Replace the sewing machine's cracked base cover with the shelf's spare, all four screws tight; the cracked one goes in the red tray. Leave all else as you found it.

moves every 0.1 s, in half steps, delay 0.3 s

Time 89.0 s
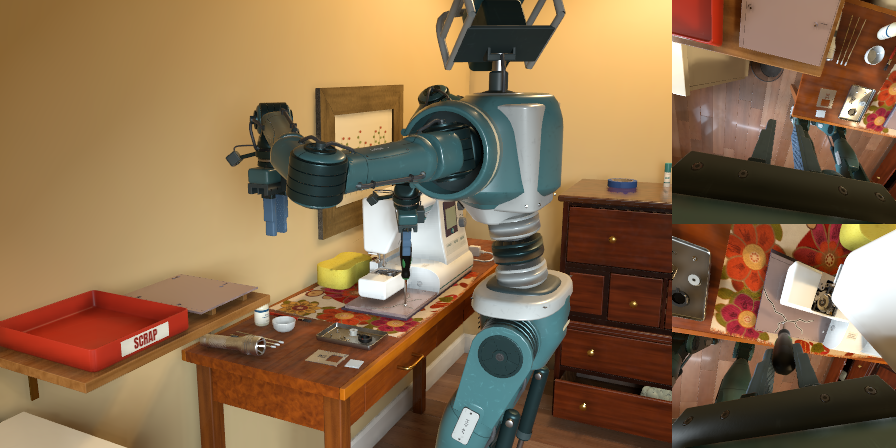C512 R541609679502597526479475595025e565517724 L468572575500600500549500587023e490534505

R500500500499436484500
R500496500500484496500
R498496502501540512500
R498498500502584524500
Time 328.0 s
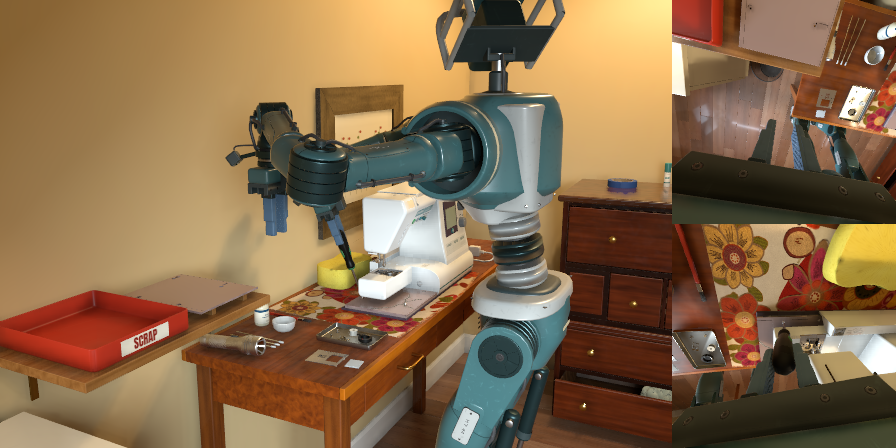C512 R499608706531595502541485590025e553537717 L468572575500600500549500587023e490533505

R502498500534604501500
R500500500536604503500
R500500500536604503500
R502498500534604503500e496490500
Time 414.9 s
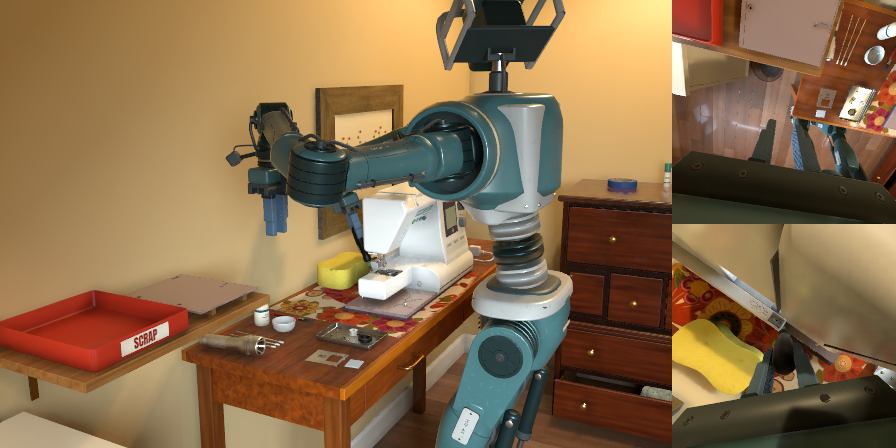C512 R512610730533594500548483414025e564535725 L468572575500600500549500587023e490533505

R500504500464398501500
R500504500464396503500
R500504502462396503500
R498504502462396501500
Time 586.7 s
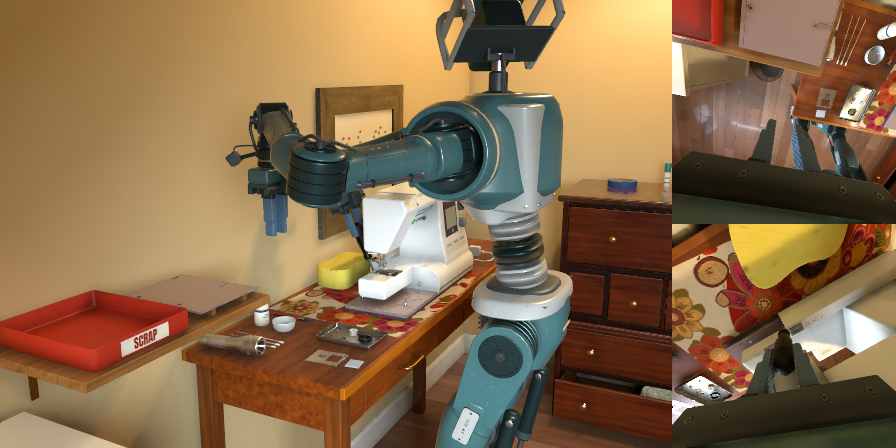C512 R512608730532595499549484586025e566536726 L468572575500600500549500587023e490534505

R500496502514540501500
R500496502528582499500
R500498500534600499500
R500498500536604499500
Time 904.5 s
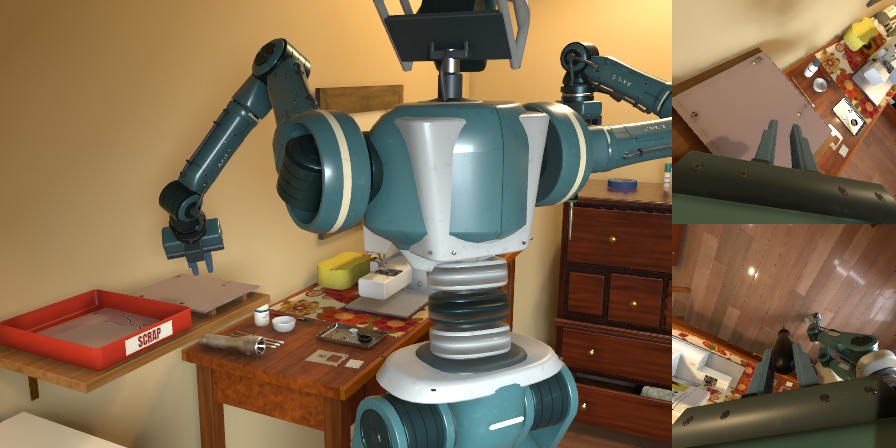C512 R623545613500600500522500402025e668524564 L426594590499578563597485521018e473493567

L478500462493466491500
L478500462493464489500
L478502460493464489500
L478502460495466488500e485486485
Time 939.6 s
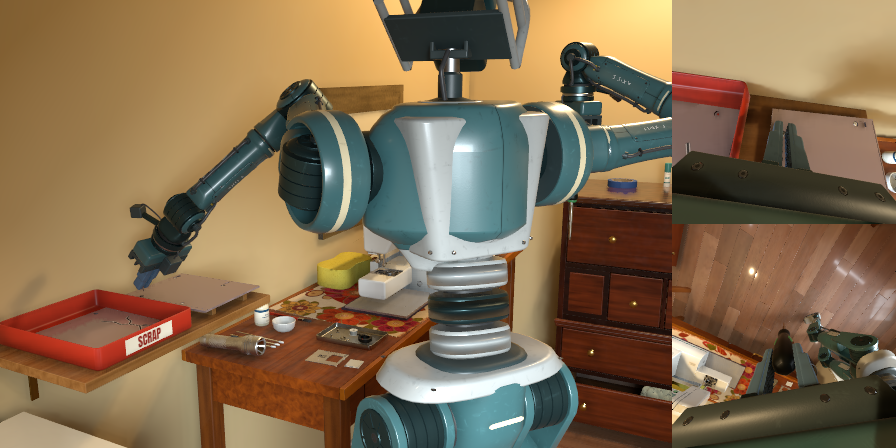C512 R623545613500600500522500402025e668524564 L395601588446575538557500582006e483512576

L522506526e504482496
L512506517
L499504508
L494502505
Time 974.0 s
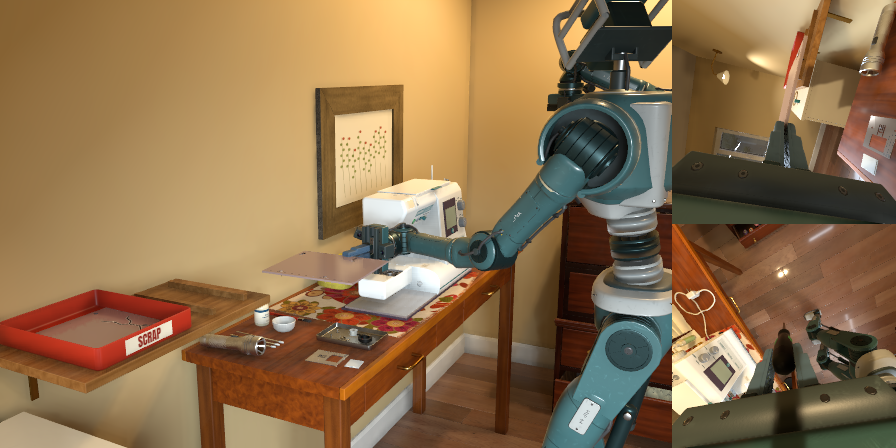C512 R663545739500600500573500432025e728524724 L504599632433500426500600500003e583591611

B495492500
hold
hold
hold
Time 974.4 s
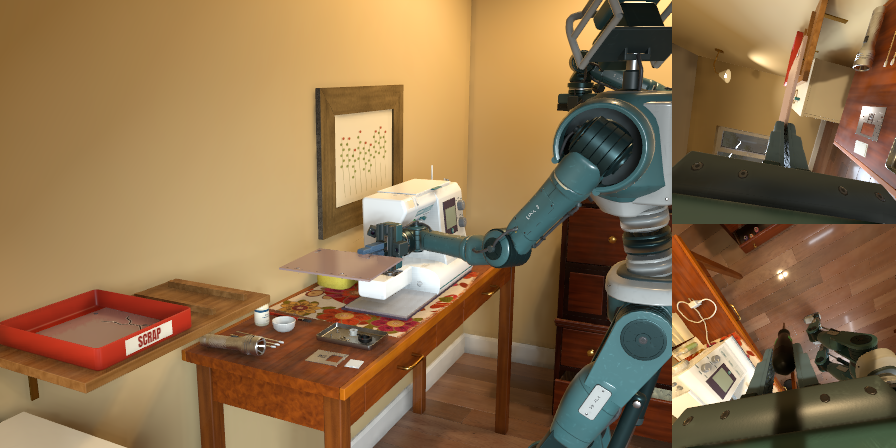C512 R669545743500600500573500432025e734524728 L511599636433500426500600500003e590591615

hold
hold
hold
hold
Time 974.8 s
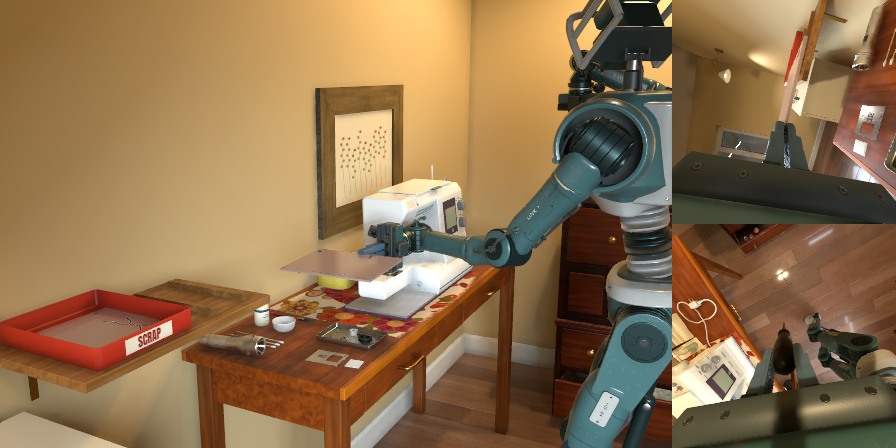C512 R669545743500600500573500432025e734524728 L510599635433500426500600500003e590591615

L514502503500514500500
L529502507500530500500
L535502509498536502500
L533500507498534502500
L531502505498534502500
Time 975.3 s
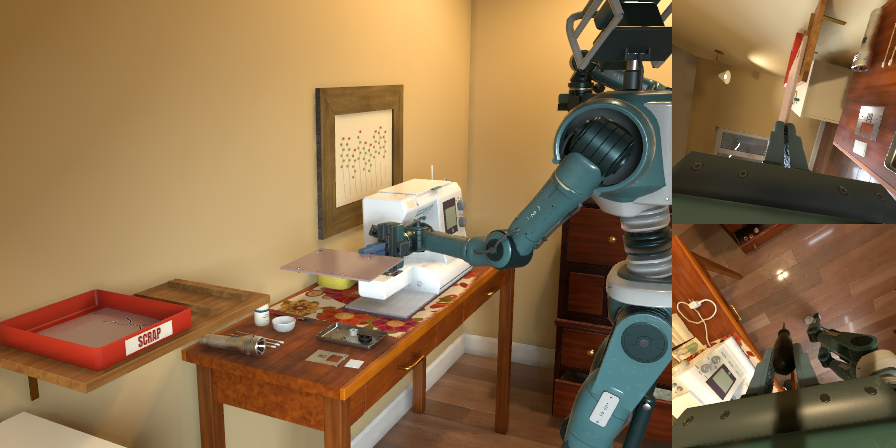C512 R669545743500600500573500432025e734524728 L511600636430501428500600501003e592593613

L529502505498534502500
L528502503498534502500
L526500504498536500500
L526502502500536500500
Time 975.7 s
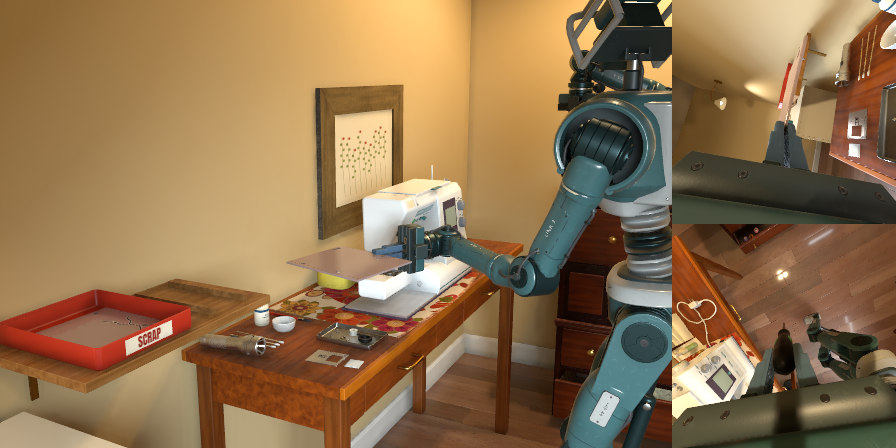C512 R669545743500600500573500432025e734524728 L520600638412500453500600500003e603605595

L526502502500534502500
L524502502500534502500
L524504502500534502500
L526506500500534502500
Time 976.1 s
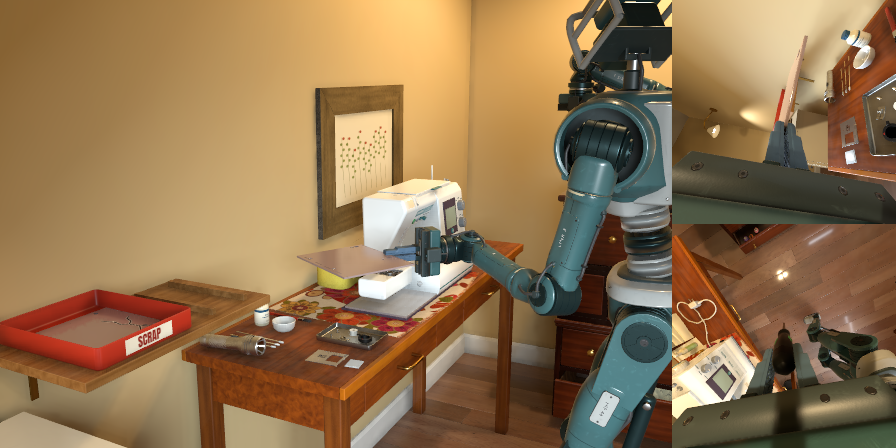C512 R669545743500600500573500432025e734524728 L526601639402501479501600500003e608609579

L528506499498534502500
L528506501498534502500
L532510503500534500500
L536514503500534500500
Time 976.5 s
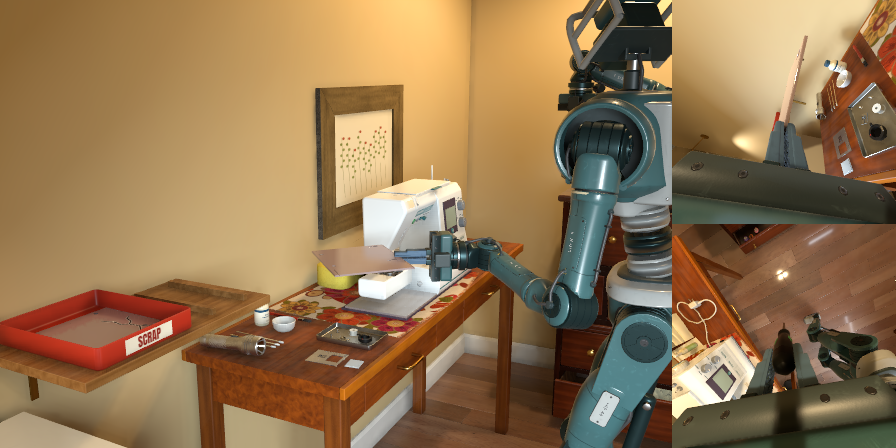C512 R669545743500600500573500432025e734524728 L531602639400500502500600500003e610609567

L542516502500534502500
L553520503500536502500
L561526507500536500500
L565530508500534500500e491472449
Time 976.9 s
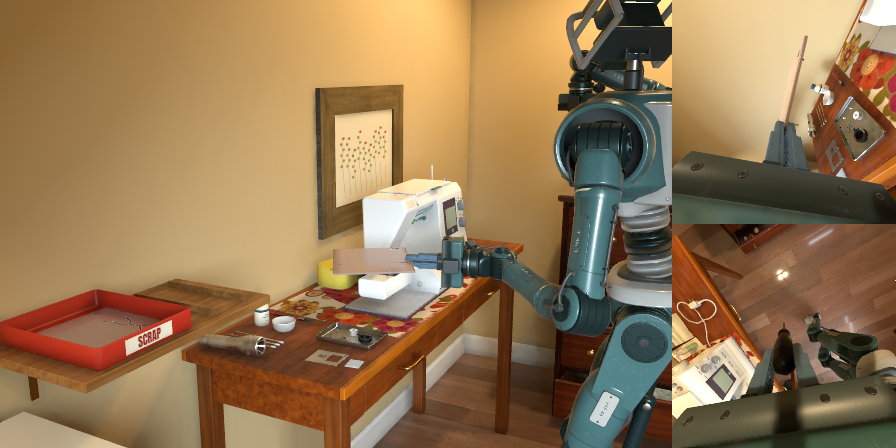C512 R669545743500600500573500432025e734524728 L539605639405500531500600499003e609604548

L565530508500534502500
L563530508500534502500
L557528507500532500500
L535518505500520500500
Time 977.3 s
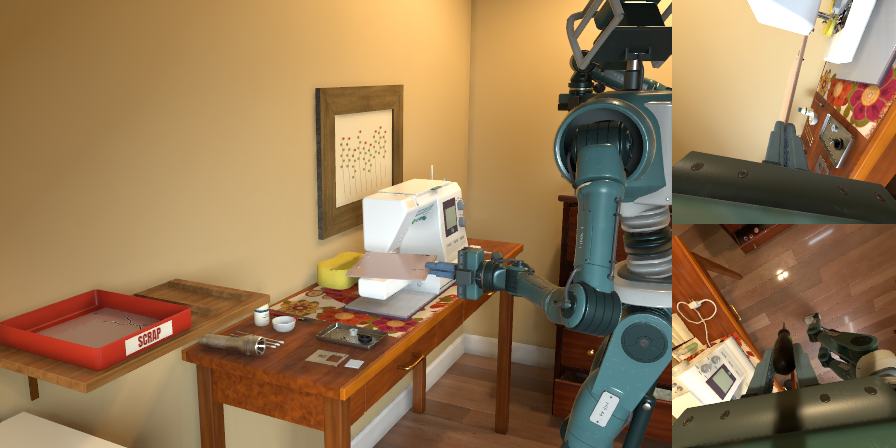C512 R669545743500600500573500432025e734524728 L552611641417500555500600499003e607598536

L512506501
hold
hold
hold
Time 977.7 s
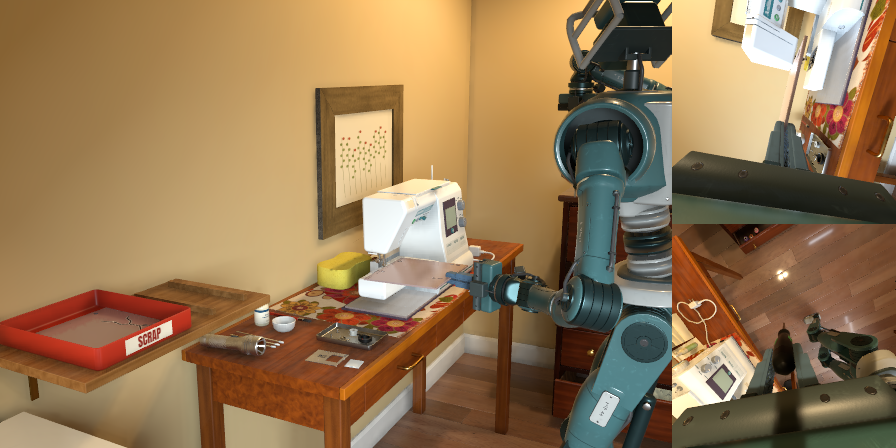C512 R669545743500600500573500432025e734524728 L562616642429501570500600499003e606594532

L498498500502500500500
L498498502
L498498502
hold
hold
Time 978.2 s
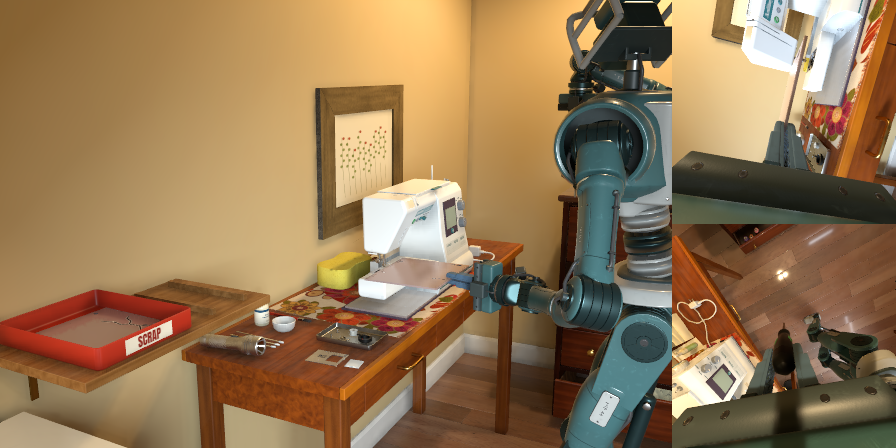C512 R669545743500600500573500432025e734524728 L562616642429501570500600500003e606594531

R500500500 L500500500
R500510500e500510500 L500508500e498510500
R500526500e500526500 L500524500e498526500
R500540500e500538500 L500540500e500540502
R500548500e502542498 L500550500e500544502
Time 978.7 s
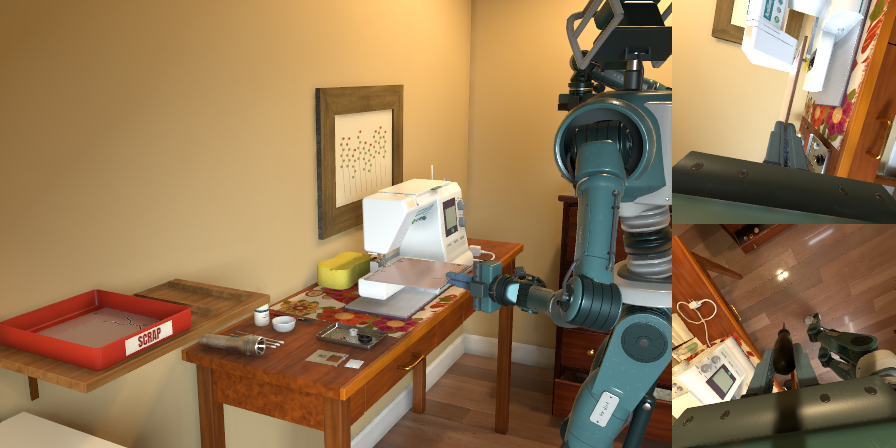C512 R669545743500600500573500432025e734524728 L562616642429500570500600500003e606594532

R500550500e504542496 L500550500e500544502
R500544500e502542498 L500544500e500542502
R500536500e498542502 L500536500e500540500
R500524500e495540507 L500524500e500536498
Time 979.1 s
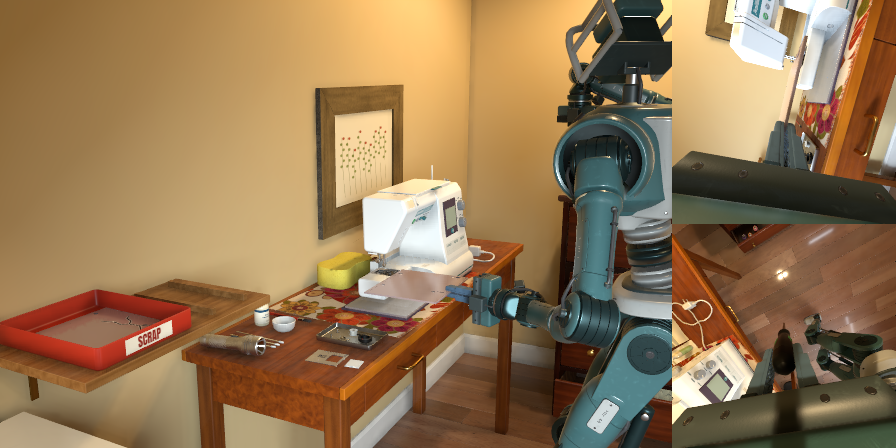C512 R669555743500600500573500432025e735531727 L562625642429501570500600500003e605602532

hold
hold
hold
hold
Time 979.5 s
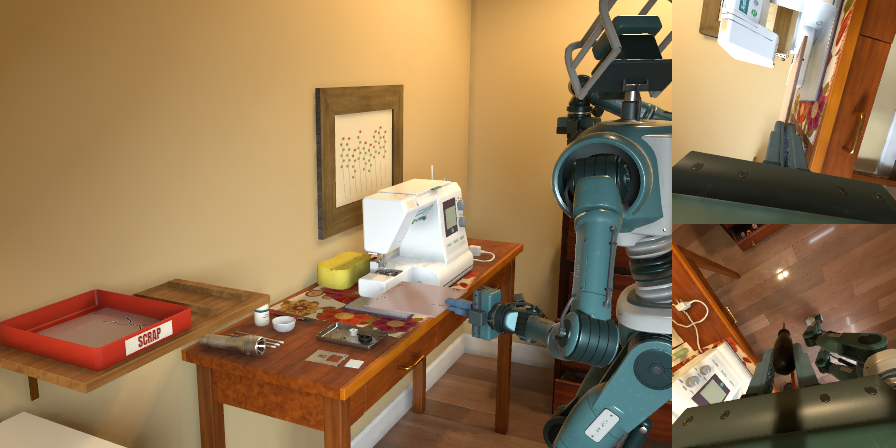C512 R669562743500600500573500432025e734541728 L562632642429501570501600500003e605611532

hold
L510506523502500502500
L520512548
L523516558
L523516556
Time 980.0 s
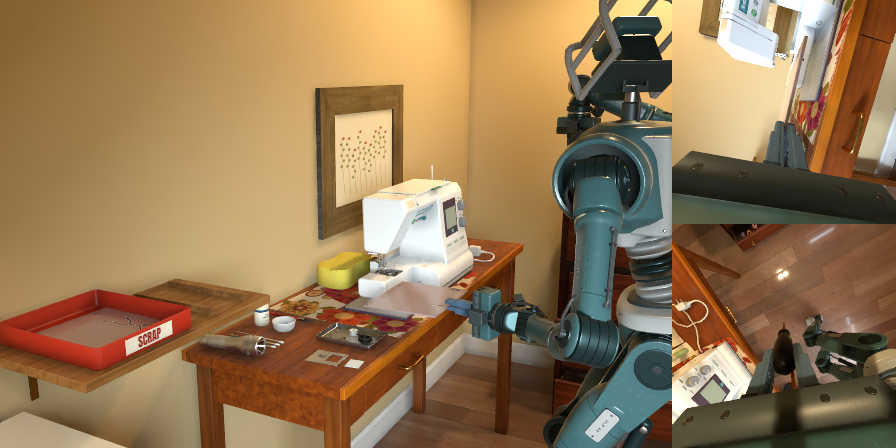C512 R669562743500600500573500432025e734540728 L562632643429500570500600500003e606612533

L525516556
L525516556
L523516556e493520555
L523516552e473514553
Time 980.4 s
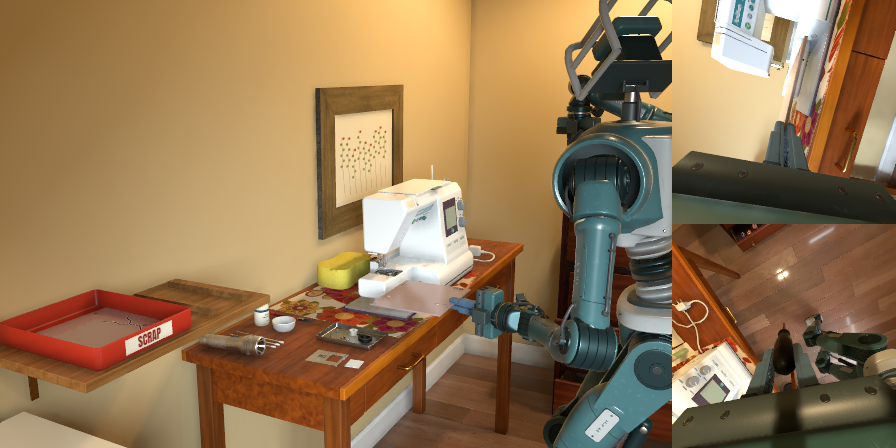C512 R669562743500600500573500432025e734540728 L567636655428499570500600500003e610619545

L518516543e472508547
L515518535e486506539
L511518527e493506533
L508516521e494504525
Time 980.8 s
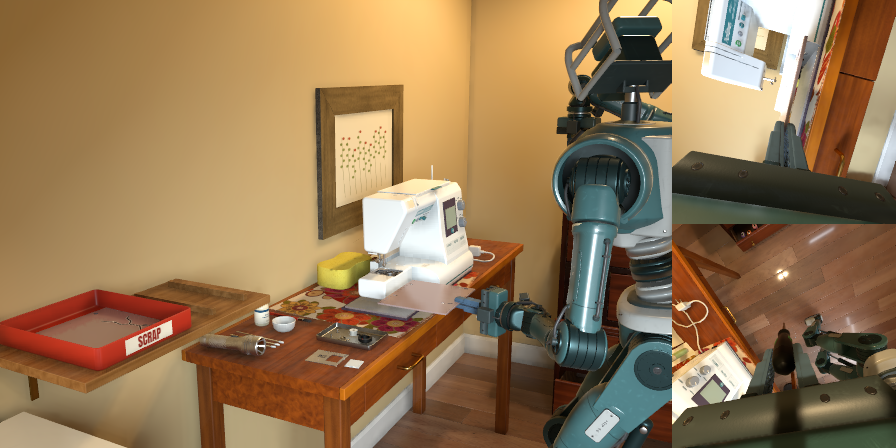C512 R669562743500600500573500432025e734541728 L572639667428499570500600500003e607623556

L505512514e495502516
Le499502510
L500502502
hold
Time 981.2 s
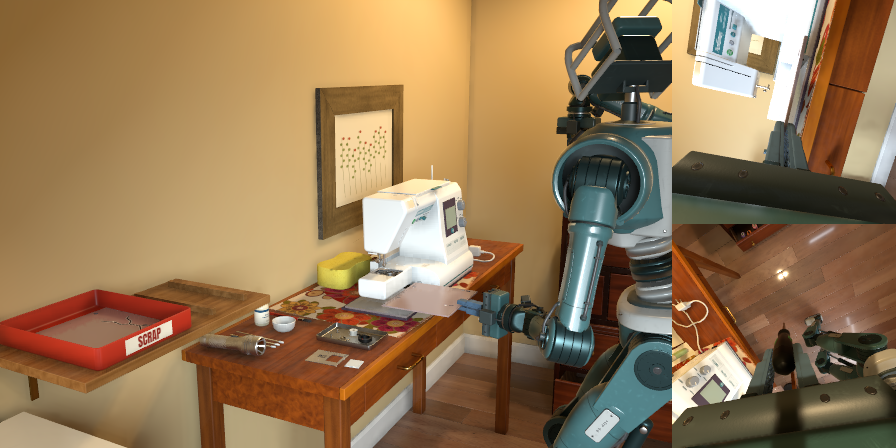C512 R669562743500600500573500432025e734541728 L574643672428499570500600500003e606624561

L500500500
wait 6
L495506511
L488510523500498502500
L482508526
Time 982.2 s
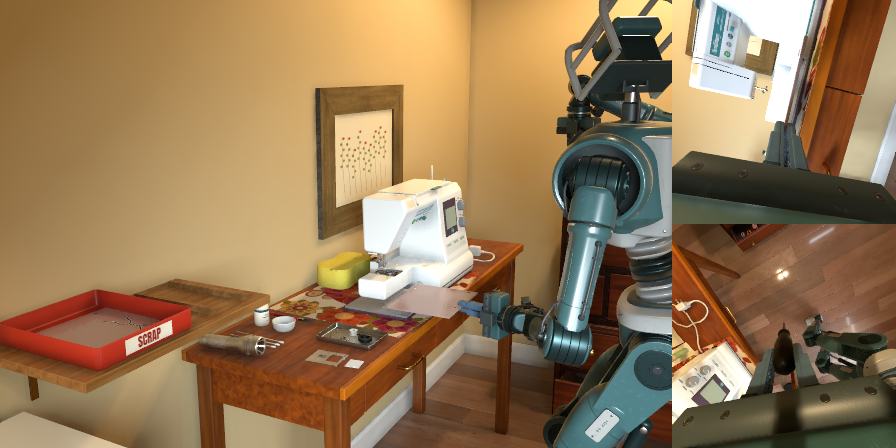C512 R669562743500600500573500432025e734541728 L575644673429500570500600500003e606624562

L480506524
L476502520
L474500520
R500500500 L464498521
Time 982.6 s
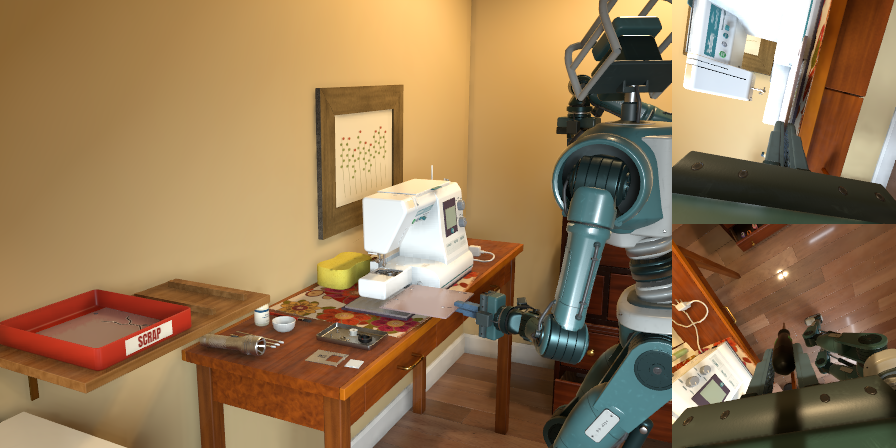C512 R669562743500600500573500432025e734541728 L572646677428499569499600500003e605624568

L454496528
L447494533
L454494528
L456494526
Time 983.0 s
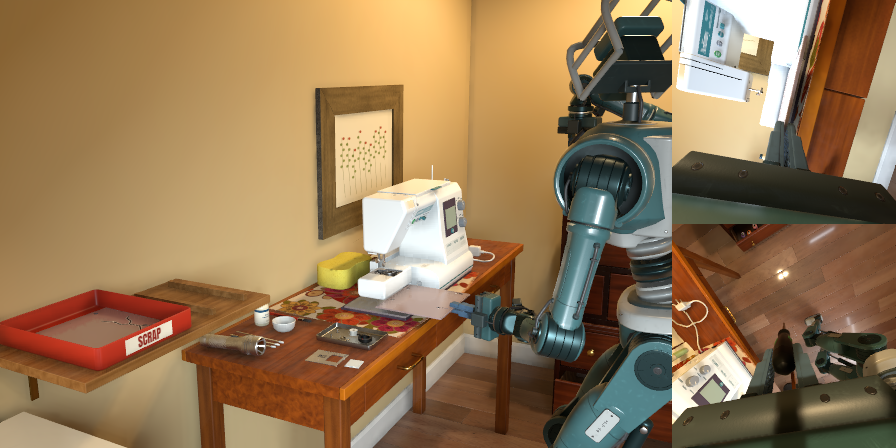C512 R670562743500600501573501432025e734541728 L570646679429499570499600500003e604624569

L456496526
L460496528
L465494529
L470494527
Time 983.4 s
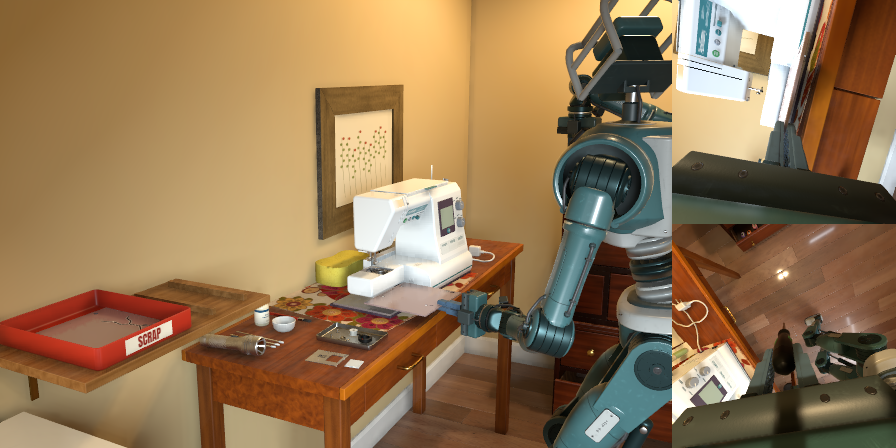C512 R669562743500600500573501432025e734541728 L562646683429499570499600500003e601624574

L472494529
L476494528
L478494528
L480494528
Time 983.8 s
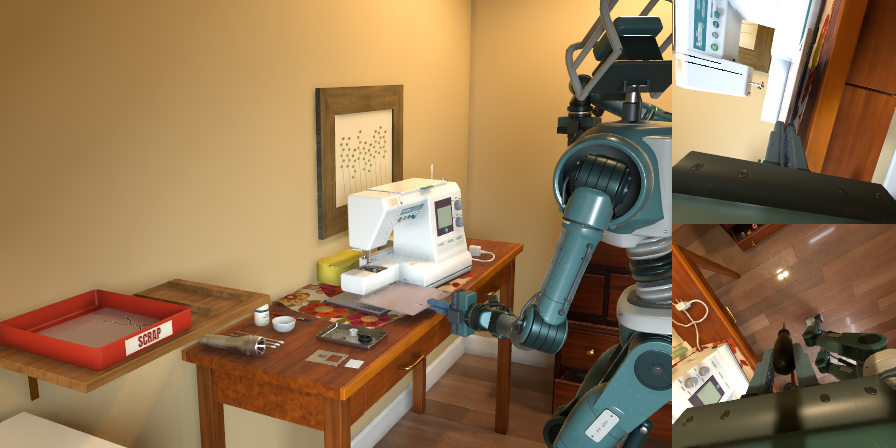C512 R669562743500600501573500432025e734541728 L556646686428499569499600500003e598623577

L482494526
L486494525
L490494523
hold
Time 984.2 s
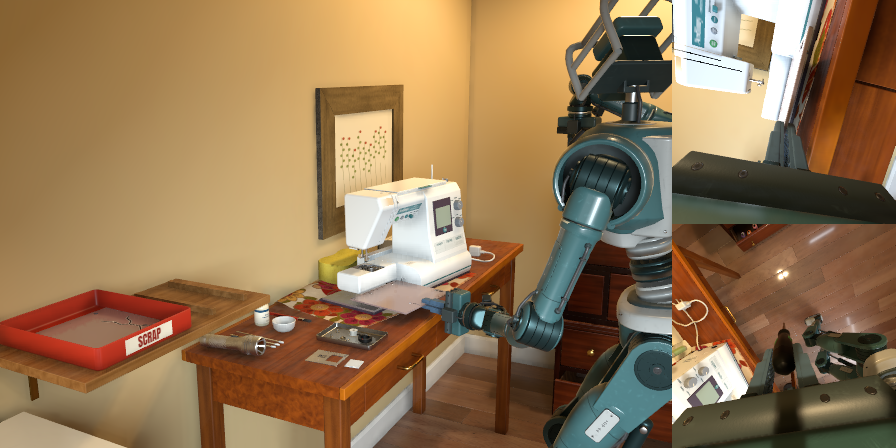C512 R669562743500600501573501432025e734541728 L552647688428499569499600500003e597622579

hold
hold
hold
L497496514
L499496508
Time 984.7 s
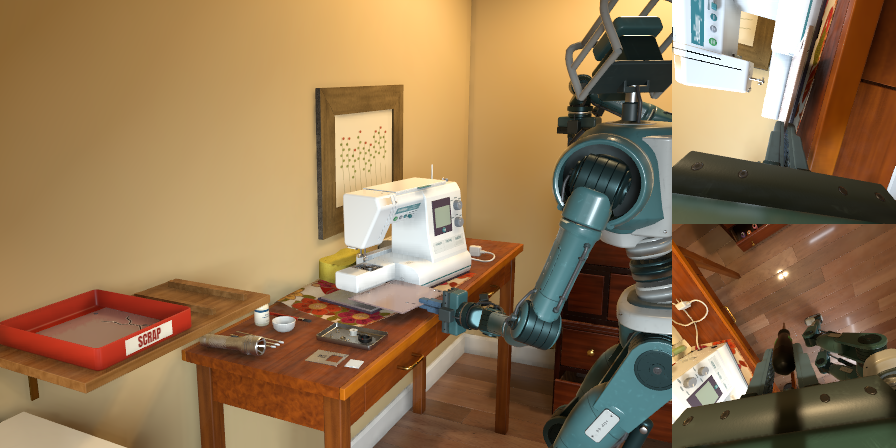C512 R669562743500600501573500432025e734541728 L551647688428499569499600500003e597622580

L498498504
L500500502
L502500498
L504500496
L507500489
L511500485
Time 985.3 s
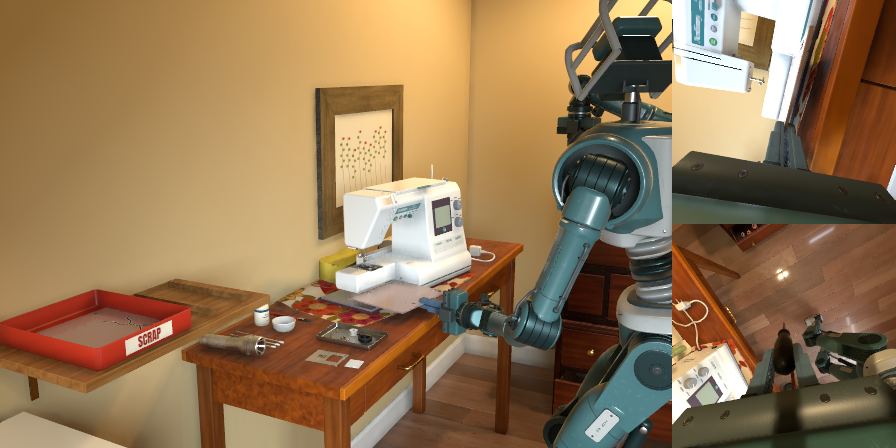C512 R669562743500600500573500432025e734541728 L551646688428499569499600500003e597622579

L512500483
L514498483
L514498483
L513500485
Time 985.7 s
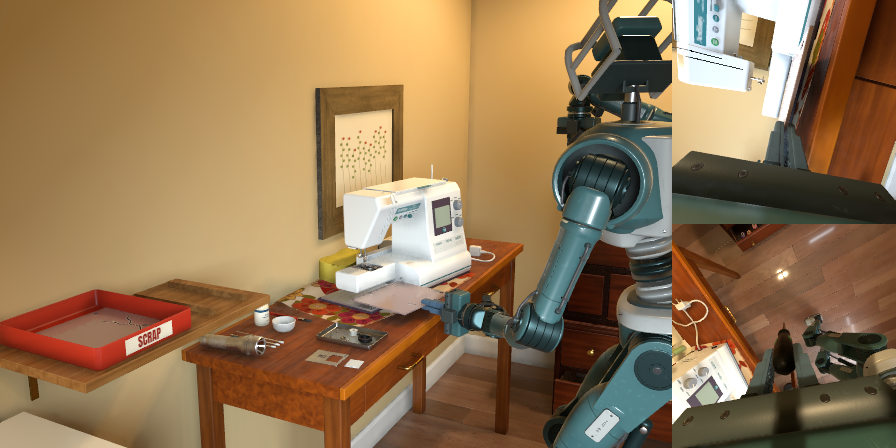C512 R669562743500600500573500432025e734541728 L553647685428499569499600500003e597622576

L509500491502500500500
L506500495
hold
hold
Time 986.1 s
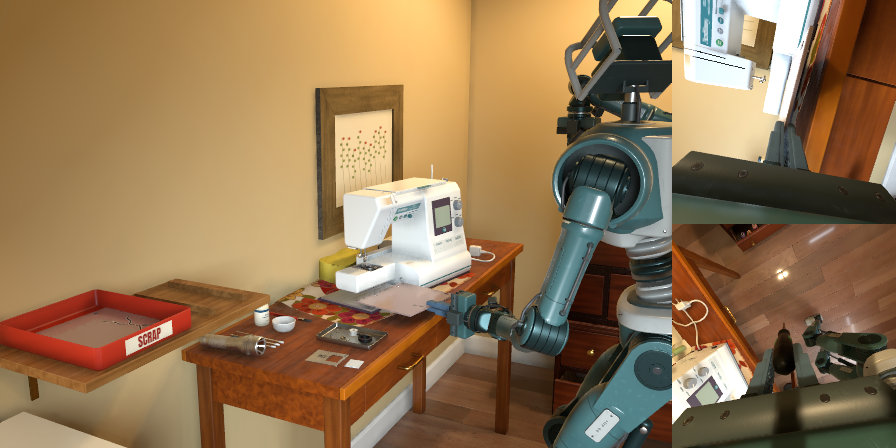C512 R669562743500600500573500432025e734541728 L556647682428499569500600500003e599623573

hold
L507496487
L516494476
L519490470
L517484468
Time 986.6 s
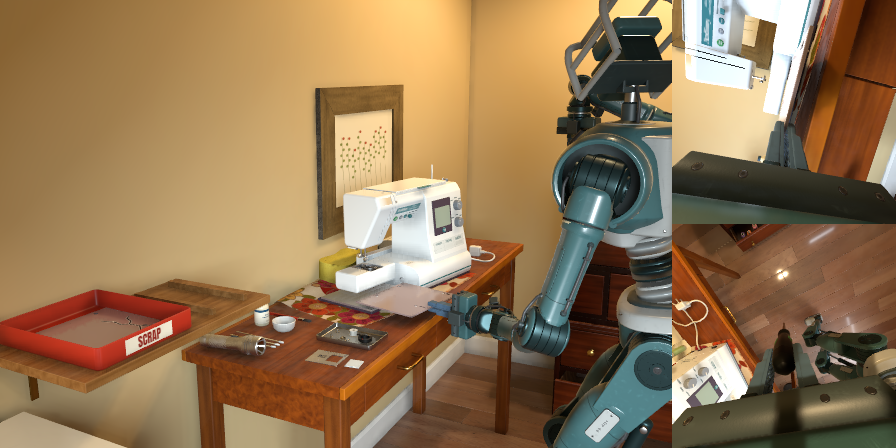C512 R669562743500600500573500432025e734541728 L556647682428499569500600501003e599623573

L515476463e498494458
L514466457
L512458453
L508456451
